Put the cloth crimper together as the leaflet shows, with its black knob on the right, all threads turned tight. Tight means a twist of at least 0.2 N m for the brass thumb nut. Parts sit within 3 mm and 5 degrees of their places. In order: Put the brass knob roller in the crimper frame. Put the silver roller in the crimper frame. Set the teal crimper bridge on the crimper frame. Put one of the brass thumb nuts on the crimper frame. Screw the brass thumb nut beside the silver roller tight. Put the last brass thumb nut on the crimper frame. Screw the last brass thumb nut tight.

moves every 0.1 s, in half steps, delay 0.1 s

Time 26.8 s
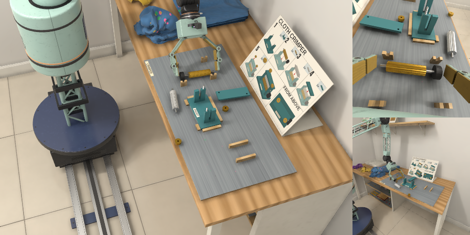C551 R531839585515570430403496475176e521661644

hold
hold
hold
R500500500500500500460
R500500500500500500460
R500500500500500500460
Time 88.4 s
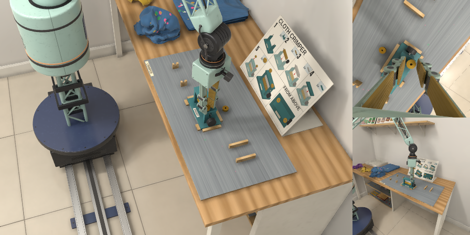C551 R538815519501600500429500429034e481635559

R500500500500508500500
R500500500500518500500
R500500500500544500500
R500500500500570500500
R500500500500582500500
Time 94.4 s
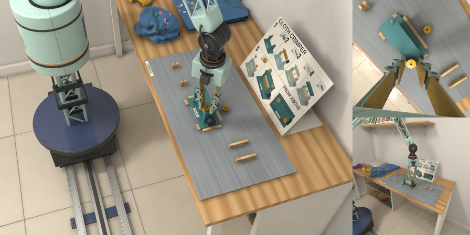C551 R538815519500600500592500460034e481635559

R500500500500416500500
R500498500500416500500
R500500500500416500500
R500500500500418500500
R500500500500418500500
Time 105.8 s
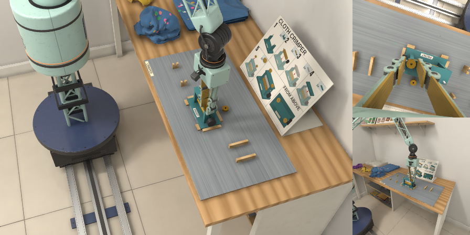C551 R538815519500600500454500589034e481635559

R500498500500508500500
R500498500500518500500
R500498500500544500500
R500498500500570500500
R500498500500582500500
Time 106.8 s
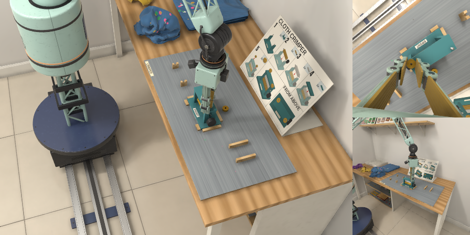C551 R538815519500600500548500588024e481635559

R500498500500584500500
R500498500500584500500
R500498500500584500500
R500498500500584500500
R500498500500584500500
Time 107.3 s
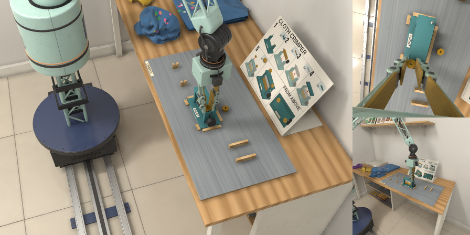C551 R538815519500600500595500531024e481635559

R500498500500584500500
R500498500500584500500
R500498500500584500500
R500498500500576500500
R500498500500546500500
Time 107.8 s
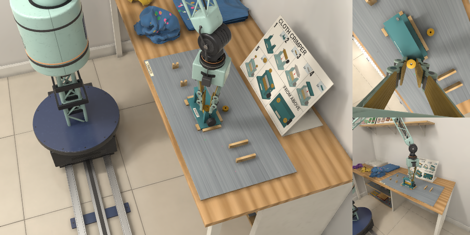C551 R538815519500600500591500459024e481635559

R500498500500518500500
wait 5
R500496500
hold
hold
R502496499500536500500
R502496499500568500500
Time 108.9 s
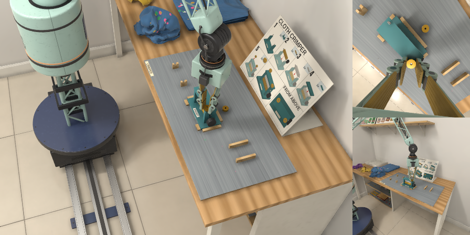C551 R538815519500600500585500447025e481635559

R500498500500586500500
R500498500500586500500
R500498500500570500500
R500500500500538500500
hold
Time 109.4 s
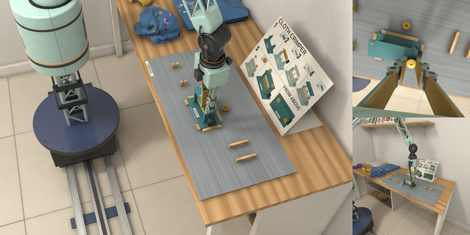C551 R538815519500600501535501406025e481635559

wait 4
R502502499
hold
hold
R502502499500500500522
hold
hold
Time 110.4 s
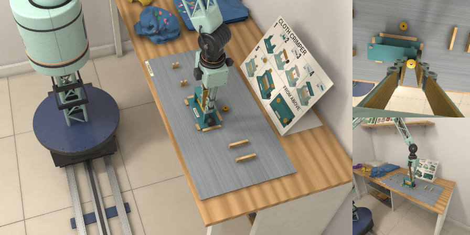C551 R538815519500600501531500405024e481635559

R500502500
hold
hold
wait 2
R500494500500500500504
R501486502
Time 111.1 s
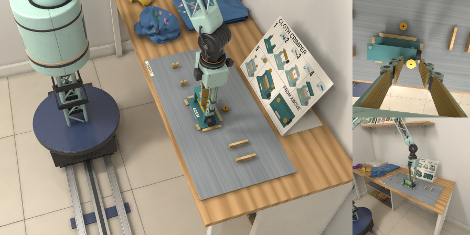C551 R538815519500600501531500405046e481635559

R506468506500498500500
R515458512500494500500
R540472534500480500500
R565498554498466501500
R571518557498464501500
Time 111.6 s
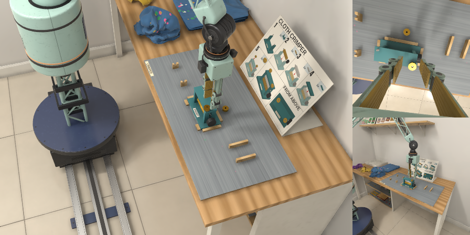C551 R543808523501600500539500408050e480631563

R556522547500470500500
R534518528502482499500
R521514518502492499500
R510506508
hold
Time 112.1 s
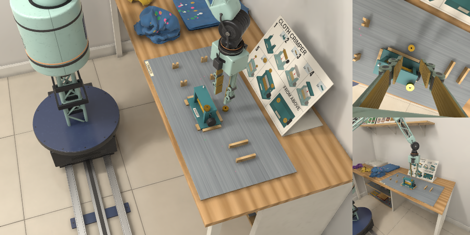C551 R554813532499600500556500417050e490637570

hold
hold
R501512502
R502524503
R511544510
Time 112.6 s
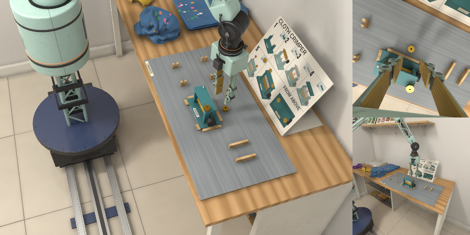C551 R554814532500600500556500417050e490637569

R521558518
R526570522
R523574521
R515562512
R508548505
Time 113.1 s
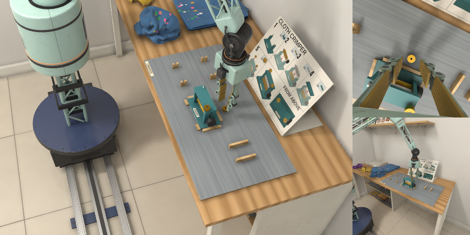C551 R559830537499600501556501417050e498649569

R501534502
R498526501
R498518501
R500512500
hold
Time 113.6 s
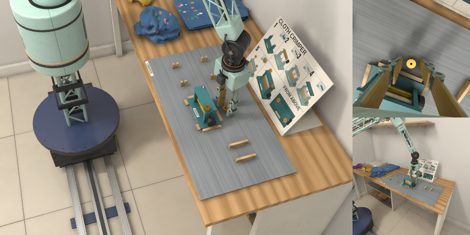C551 R560838537500600500556501417050e501655568

hold
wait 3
R500500500500498500460
R500500500500498500460
R500500500500500500460
R500500500500500500460
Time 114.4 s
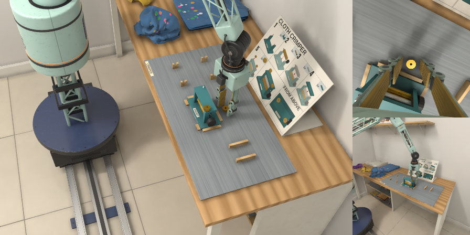C551 R560838537500600500556500417047e501656568

R500500500500500500465
hold
hold
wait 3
R500492500
R500484500500498500500
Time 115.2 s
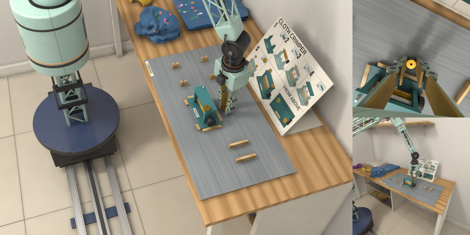C551 R560838537500600500556500417025e501656568

R498466501500486500500
R497456499500468500500
R497454499500448500500
R498464501500432500500
R495476503501424502500
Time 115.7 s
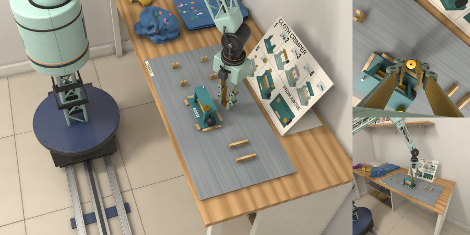C551 R559829537501600500577499436025e498649569

R495480503501424502500
R495480503500424500500
R495482503500424500500
R492480503498424501500
R492480503499424503500
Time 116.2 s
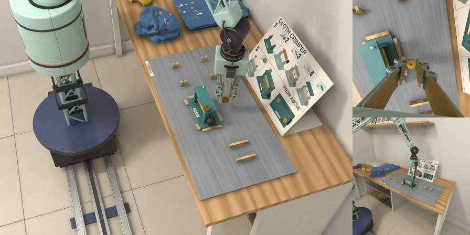C551 R558823538501600500600499499025e496644571

R493480504501424502500
R492482505501424502500
R490484504500424500500
R489484505500424500500
R489484505500424500500
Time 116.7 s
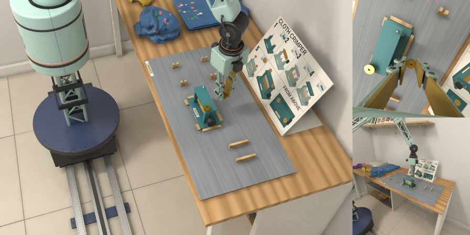C551 R556819539500600500578500562025e493640572

R490482506501424502500
R488484507501424502500
R488486507501424502500
R485486507500422500500
R487486506500424500500
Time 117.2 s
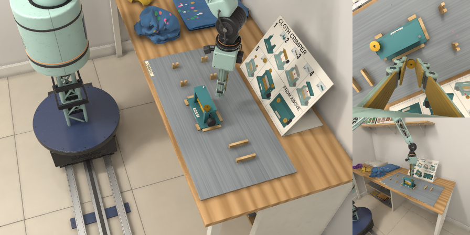C551 R553815541500600500521500598025e491636573

R485486507500424500500
R485488507501424502500
R484488508501424502500
R484490508500424500500
R484490508500424500500
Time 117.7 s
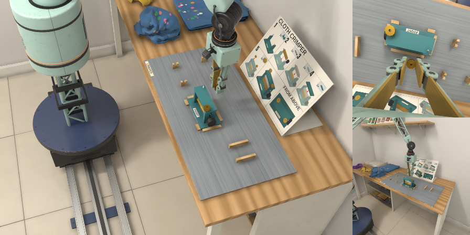C551 R549812542500600500454500589025e488632575

R484490508500424500500
R484490508499424503500
R484492508499424503500
R483494511501424502500
R482494509500424500500
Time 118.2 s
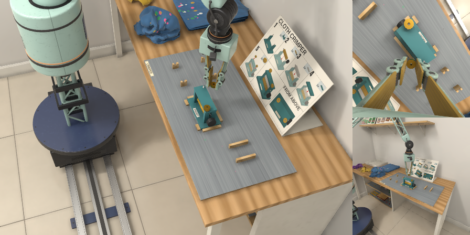C551 R545809545500600500408500540025e485628576

R484494508500424500500
R482494509500424500500
R482496509501424502500
R482496509501424502500
R482498509501426502500
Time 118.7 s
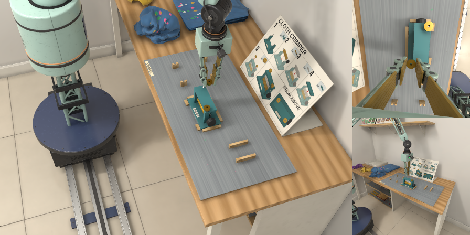C551 R540808547500600500406500466025e483624577

R480498510500428500500
R480500510500438500500
R479500511501452502500
R480502510501468502500
R484504508501482502500
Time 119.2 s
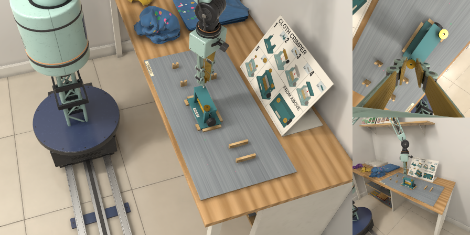C551 R535808549500600500432500427025e481622578

R489504505500492500500
R495502503
hold
hold
R503504498
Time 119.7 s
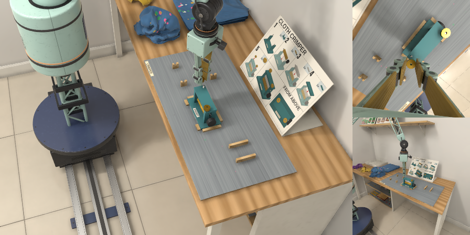C551 R533808551500600500436500423025e481622578

R507508496500498500500
R514514491
R516516488
R511516491
R505514497
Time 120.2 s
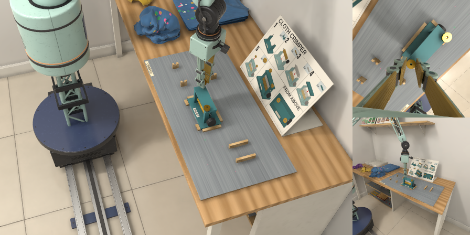C551 R536811549500600500437500422025e483625577

R500510500
R498506501
R500504500
hold
hold
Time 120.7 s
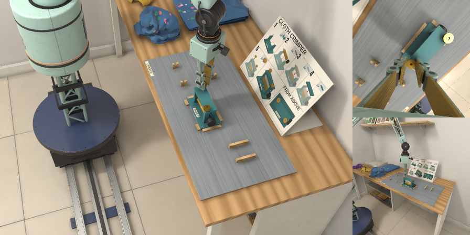C551 R536814549500600500437500422025e484626576

hold
R500502500500534500500
R500504500500568500500
R500504500500584500500
R500504500500584500500
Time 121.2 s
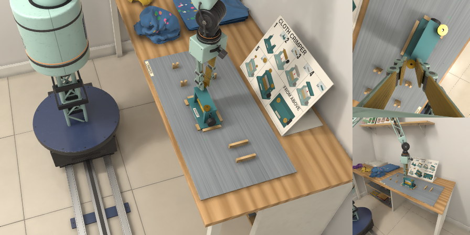C551 R536814548500600500416500445025e484627576

R500504500500584500500
R500504500500584500500
R500504500499584498500
R500504500500584500500
R500504500500584500500
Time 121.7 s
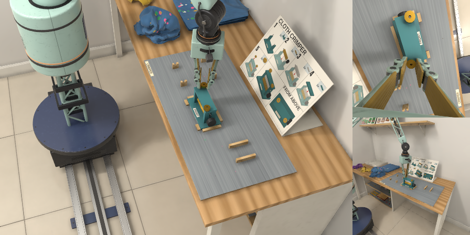C551 R536814548500600500401500517025e484627576

R500504500502586499500
R500504500499586498500
R500504500500584500500
R501504502501584502500
R501504502502584499500
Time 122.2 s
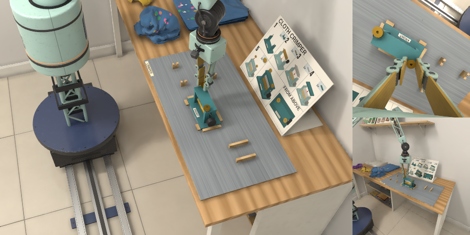C551 R535814549500600500440500580025e484627576

R500504500499584498500
R500504500500584500500
R500504500501584502500
R501504502502584499500
R501504502499586498500
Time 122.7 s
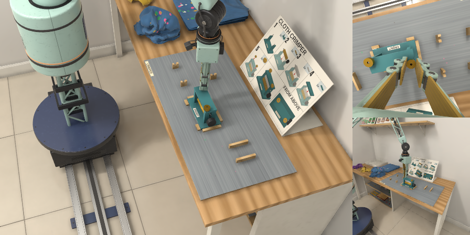C551 R535814549500600500512500599025e485627576

R500504500500586500500
R502504499501584502500
R502504499502584499500
R500504500499584498500
R500502500500586500500
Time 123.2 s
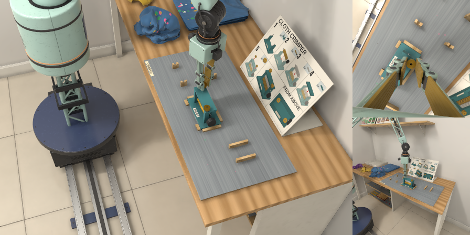C551 R536815549500600500577500564024e485627576

R501502502501584502500
R501502502500584500500
R501502502500584500500
R500502500500586500500
R500502500502584499500
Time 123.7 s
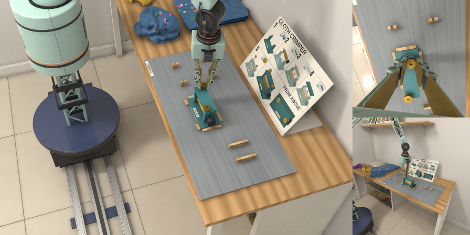C551 R536815549500600499600500493024e485627576

R501502502502584499500
R503502501502584499500
R503502501500586500500
R502502499500584500500
R502502499499584498500
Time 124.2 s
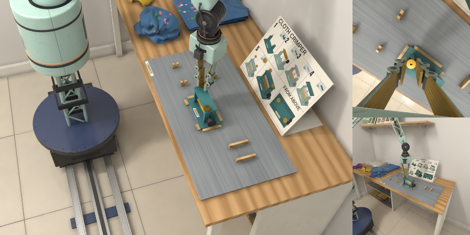C551 R536815549499600500562500421024e485628576

R502502499501584497500
R503502501500586500500
R502502499500586500500
R502502499499584498500
R502502499499578498500
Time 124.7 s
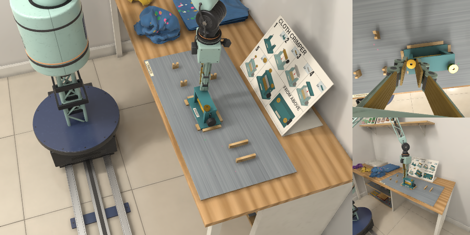C551 R536815549500600500498500400024e485628576

R502502499500550500500
R502502499500520500500
hold
hold
R502502499500500500510
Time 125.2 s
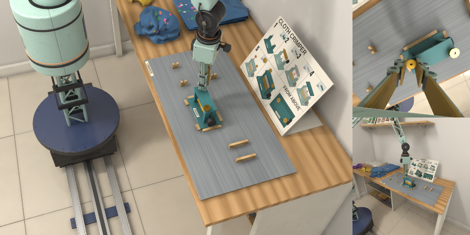C551 R536815549500600500468500405024e485627576

R502502499499498498500
R502502499499490498500
R500500500500480500500
R500498500500454500500
R500498500500430500500
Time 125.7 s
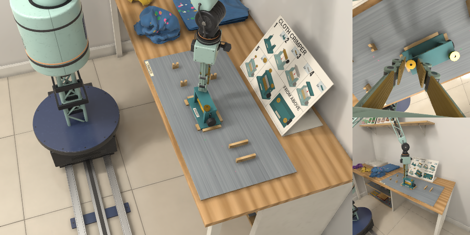C551 R536815548500600500477500403034e485628576

R498500501500416500500
R500500500500412500500
R500498500500412500500
R500498500500412500500
R500498500500412500500
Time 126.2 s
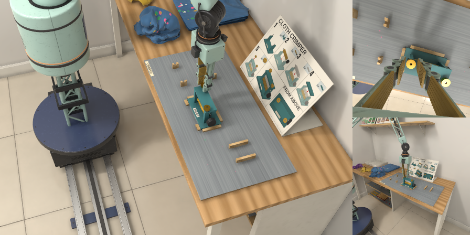C551 R536815549500600500550500414034e485627576

R500500500500414500500
R500500500500414500500
R500500500500414500500
R500500500500412500500
R500500500500412500500
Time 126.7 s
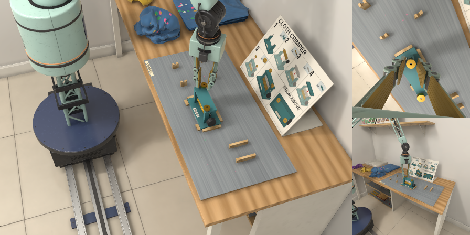C551 R536815549500600500597500474034e485627576

R500500500498412501500
R500500500498412501500
R500500500500414500500
R500500500500414500500
R500500500500414500500
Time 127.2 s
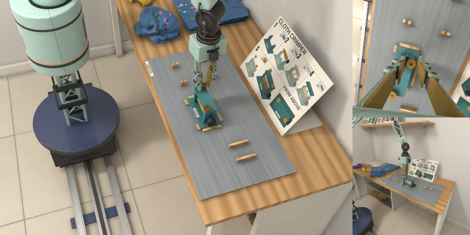C551 R536815549500600500587500550034e485627576

R500500500500412500500
R500500500500412500500
R500500500500414500500
R500500500500414500500
R500500500500412500500
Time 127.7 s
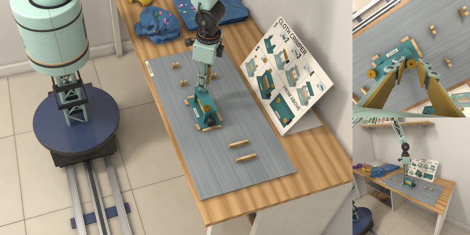C551 R536815549500600500526500597034e485627576

R500500500500412500500
R500500500500412500500
R500500500500414500500
R500500500500414500500
R500500500500414500500
